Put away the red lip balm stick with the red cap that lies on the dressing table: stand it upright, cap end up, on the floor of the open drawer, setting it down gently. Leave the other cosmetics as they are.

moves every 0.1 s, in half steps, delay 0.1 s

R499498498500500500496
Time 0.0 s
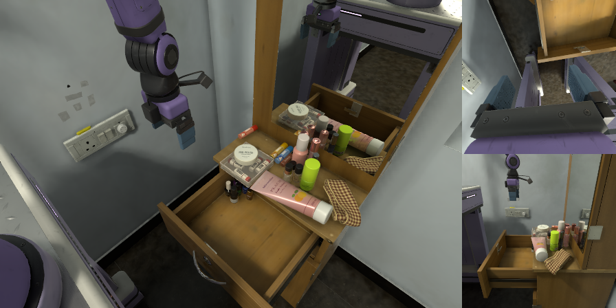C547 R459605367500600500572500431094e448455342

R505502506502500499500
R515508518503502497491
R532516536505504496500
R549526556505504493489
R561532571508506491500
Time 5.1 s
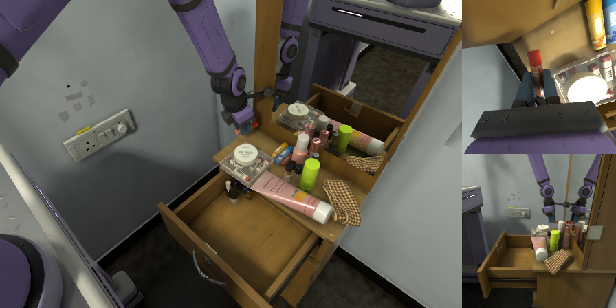C547 R502640407522597512545501411018e458498369

R497468437498536501500
R494474430499536498500
R490484422499536498500
R490492415500536500500
R490500412500536500500
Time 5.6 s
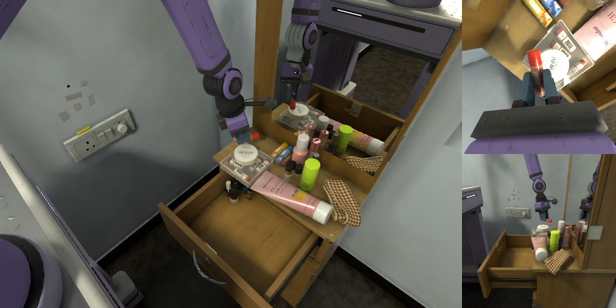C547 R500635386524597503510500400018e454489367

R489502411500536500500
R487504409498536501500
R487512412498536501500
R486520418500536500500
R488530419499536498500
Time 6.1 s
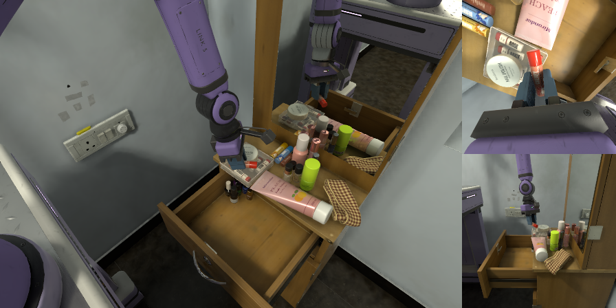C547 R497638365524597495479500402018e459488365

R489538421500536500500
R487544422500538500500
R488548426500536500500
R488560442500534500500
R493574457500534500500
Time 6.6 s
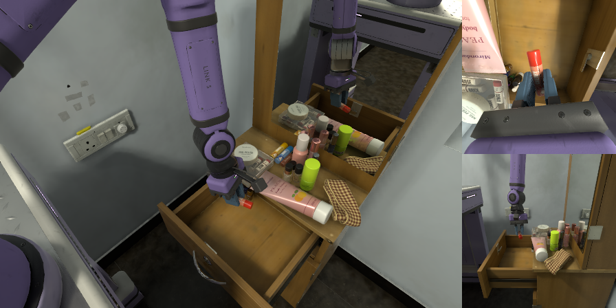C547 R495651345521597487448500415018e472500363

R494588471500532500500
R496596480500526500500
R497600487500516500500
R499596493500508500500
R499580498
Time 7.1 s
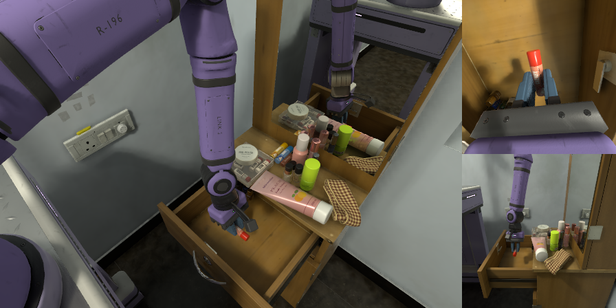C547 R494677340518597483431499427018e481526365

R497564500e505566503
R498540501e503542500
R500522500e503524500
R499508498e502512499
R499502498e500506500
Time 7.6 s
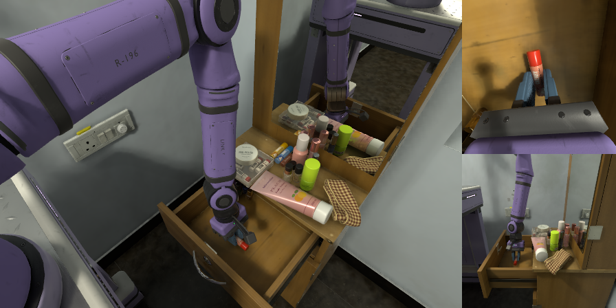C547 R494688340518597483431500427018e482536365

Re500504500
hold
hold
R500500500500500500520
hold
hold
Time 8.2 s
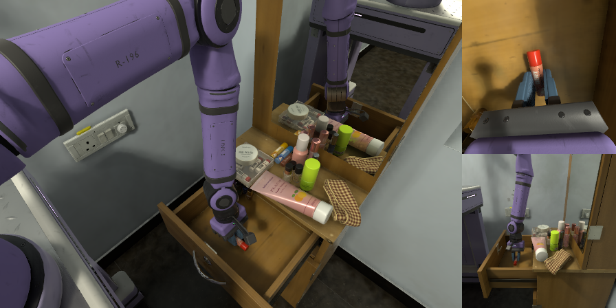C547 R494688340517597483431500427032e483537365

hold
R499498498501500502500
R499496498507500505500
R500494497513500513500
R502492496519500520500
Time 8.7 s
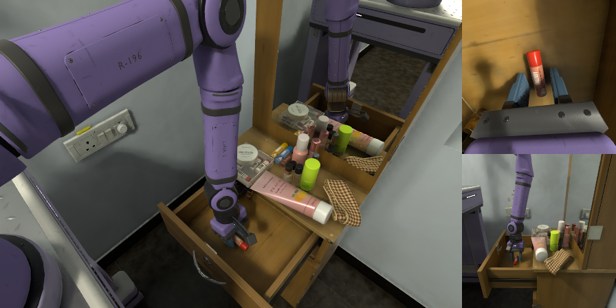C547 R494688340515598486431500427038e491535358

R503492497523500525500
R503490497526500528500
R502492499527500527500
R502496496529500528500
R502498496529500528500
